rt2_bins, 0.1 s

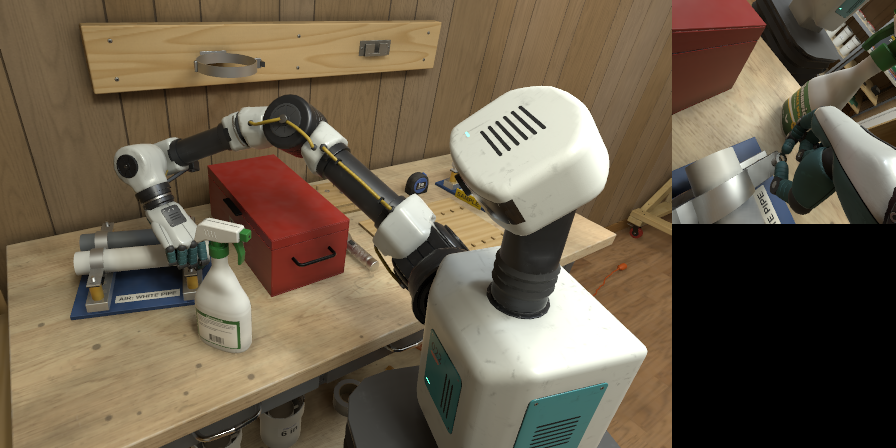R 423 -439 87, 1 0 -100, -62 79 0, 4, tips 18 33 107, 19 58 108, 7 44 68, -10 42 60, -22 40 55. Base. Camera 347 322 666, -24 -81 -53, -97 23 8

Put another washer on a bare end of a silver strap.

0 128 128 125 128 128 128 254 128 128 128 128 128 128 128 128 128 128 128 128 128 128 128 128 128 128
